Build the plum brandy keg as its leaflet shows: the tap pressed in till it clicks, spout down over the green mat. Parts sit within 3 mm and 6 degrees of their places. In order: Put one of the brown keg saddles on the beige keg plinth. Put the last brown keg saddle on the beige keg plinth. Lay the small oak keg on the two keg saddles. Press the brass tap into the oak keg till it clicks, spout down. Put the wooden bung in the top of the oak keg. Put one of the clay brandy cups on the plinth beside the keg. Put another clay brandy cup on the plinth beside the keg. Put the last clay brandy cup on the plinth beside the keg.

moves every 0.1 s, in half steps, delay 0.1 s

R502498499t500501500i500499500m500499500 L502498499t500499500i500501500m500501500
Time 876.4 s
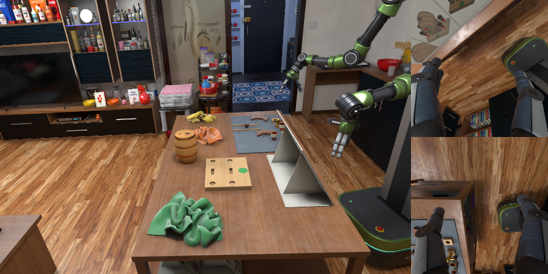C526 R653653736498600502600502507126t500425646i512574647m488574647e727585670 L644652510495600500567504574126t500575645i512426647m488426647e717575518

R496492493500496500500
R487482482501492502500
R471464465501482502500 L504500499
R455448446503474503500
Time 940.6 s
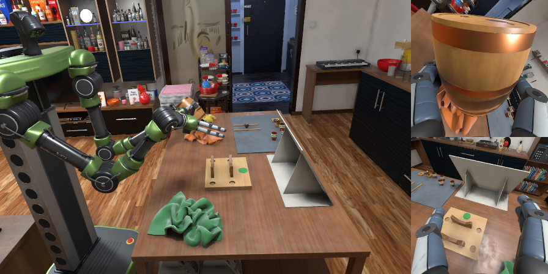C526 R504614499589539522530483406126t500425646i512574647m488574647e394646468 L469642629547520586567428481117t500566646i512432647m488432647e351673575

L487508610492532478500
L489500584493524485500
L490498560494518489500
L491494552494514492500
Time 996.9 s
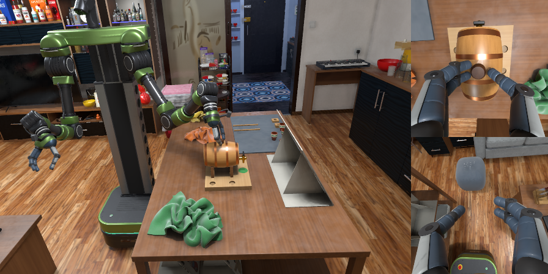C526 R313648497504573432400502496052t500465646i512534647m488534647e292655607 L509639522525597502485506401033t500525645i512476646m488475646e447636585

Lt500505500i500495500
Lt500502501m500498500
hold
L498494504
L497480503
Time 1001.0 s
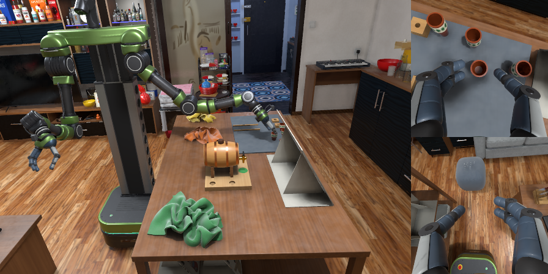C526 R313648497504573432400502496052t500465646i512534647m488534647e292655607 L590670603556582510518500402052t500535646i512466646m488466646e469630621

L508530504
L504518502
L503510503
L500504503
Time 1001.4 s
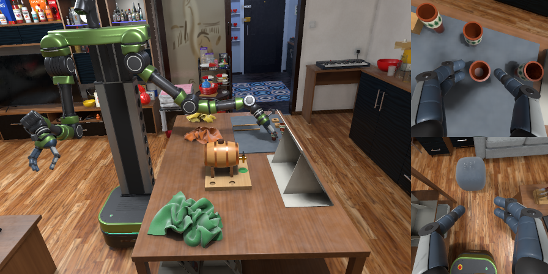C526 R313648497504573432400502496052t500465646i512534647m488534647e292655607 L591675604556582510518500402052t500535646i512466646m488466646e470629621

hold
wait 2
Lt500491500i500508501m500508500
Lt500488500i500511501m500512500
Lt500488500i500512500m500512500
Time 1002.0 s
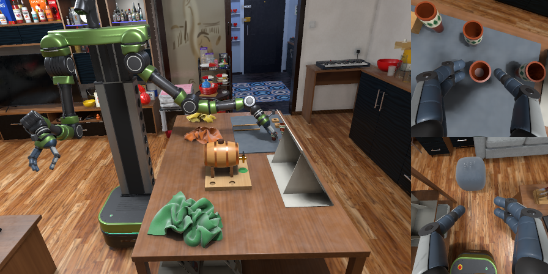C526 R313648497504573432400502496052t500465646i512534647m488534647e292655607 L591676604556582510518500402048t500533646i512468646m488468646e470628621

Lt500497499i500502499m500502500
Lt500494498i500504499m500504499
Lt500490496i500506498m500507498
L498486501t500489497i500508498m500508498
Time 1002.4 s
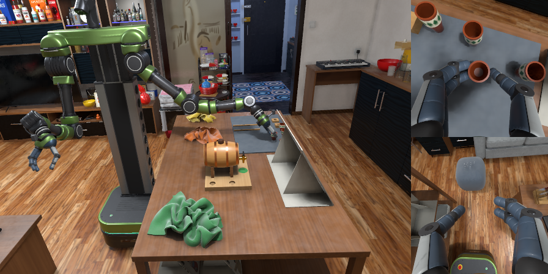C526 R313648497504573432400502496052t500465646i512534647m488534647e292655607 L591676604556582510518500402032t500524645i512476646m488475647e470628621

L498468501i500508498m500509498
L486446496500506500500
L469426487500514500500
L439426473500522500500
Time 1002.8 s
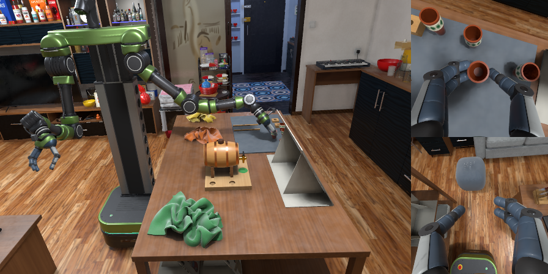C526 R313648497504573432400502496052t500465646i512534647m488534647e292655607 L591672603556582510518500402029t500522645i512476646m488476647e470629621

L410440458500530500500
L387464446501532502500
L376480442501534502500
L372490440501534502500
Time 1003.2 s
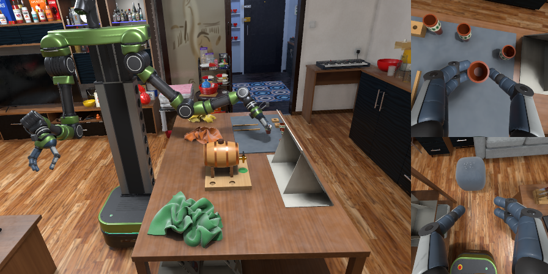C526 R313648497504573432400502496052t500465646i512534647m488534647e292655607 L578661597557582501502500400029t500523645i512476646m488476647e462636621

L369494440498532501500
L369496440498532501500
L369496440498532501500
L370496441500532500500
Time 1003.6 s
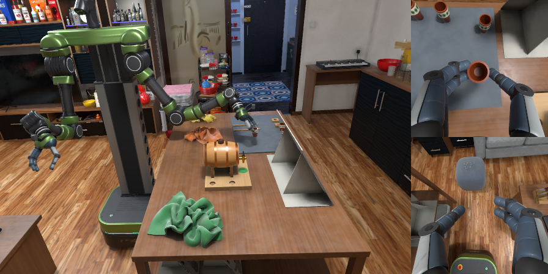C526 R313648497504573432400502496052t500465646i512534647m488534647e292655607 L557660586557582491484500401029t500523645i512476646m488476647e448645620

L370498441500532500500
L369498443500530503500
L369498443500532503500
L370498444498532501500
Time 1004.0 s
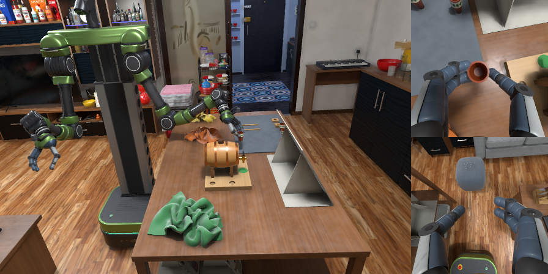C526 R313648497504573432400502496052t500465646i512534647m488534647e292655607 L535660576554582481466501406029t500523645i512476646m488476647e435652619

L370500441498532501500
L370502441498532501500
L370504441498534501500
L380514441498534501500
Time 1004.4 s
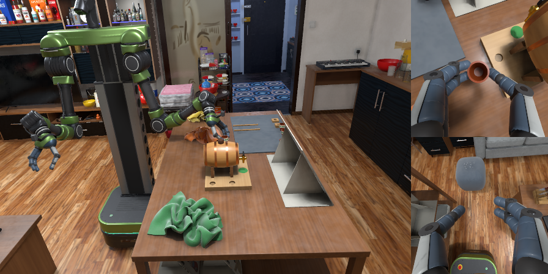C526 R313648497504573432400502496052t500465646i512534647m488534647e292655607 L513660566550582471450500414029t500523645i512476646m488476647e422655620

L398532440500534500500
L430546447500530500500
L465552459
L491542476498510501500
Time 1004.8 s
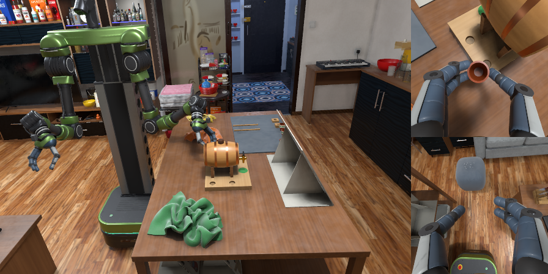C526 R313648497504573432400502496052t500465646i512534647m488534647e292655607 L495664555543582463434501425029t500523645i512476646m488476647e412657621

L501526489
hold
hold
Lt500491498m500509497
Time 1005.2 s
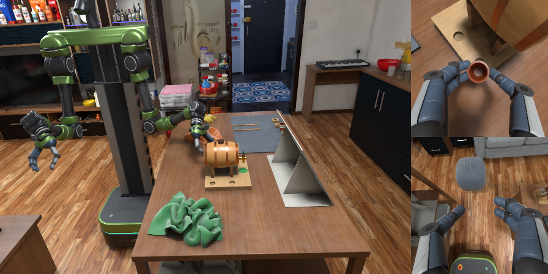C526 R313648497504573432400502496052t500465646i512534647m488534647e292655607 L494670552541582460431500428029t500523645i512476646m488476647e412657621

hold
hold
hold
hold
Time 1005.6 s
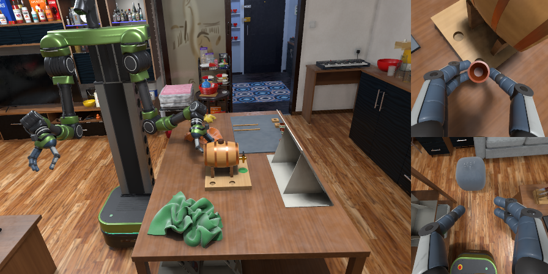C526 R313648497504573432400502496052t500465646i512534647m488534647e292655607 L494670552541582460431500428029t500523645i512477646m488477646e412657621

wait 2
L500498500
L503498497503500500500
L505498493
L508498491504500502500
L508498491
L508498491504500502500
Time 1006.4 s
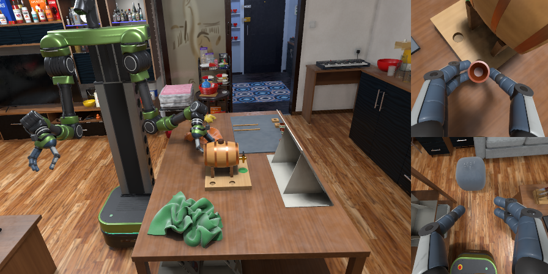C526 R313648497504573432400502496052t500465646i512534647m488534647e292655607 L495670551541583461431501428029t500523645i512477646m488477646e413657620

L508498491504500502500
L508498491504500502500
L508498491
L508498491504498502500
